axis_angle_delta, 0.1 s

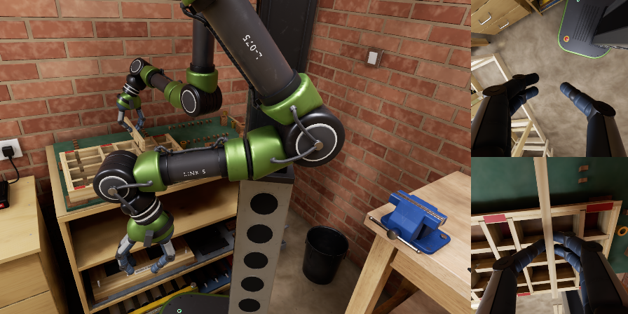R 382 -419 986, -4 -4 -100, -82 -57 6, 5, tips 0 -12 144, 12 10 146, -12 11 146. L 133 228 970, 20 3 -98, -97 -15 -21, 32, tips 0 25 145, 12 -24 146, -12 -24 146. Base. Camera -56 673 1513, 1 -87 -49, -100 -6 7

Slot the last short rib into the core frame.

right position: 4.4 7.2 -0.1; rotation: 0.95 -0.30 0.05 0.1; gripper: 0.0; thumb: 0.0 2.9 -1.8; index: 0.0 -2.6 -1.4; middle: 0.0 -2.5 -1.4
left position: 0.0 0.0 0.0; thumb: 0.0 0.0 0.0; index: 0.0 0.0 0.0; middle: 0.0 0.0 0.0
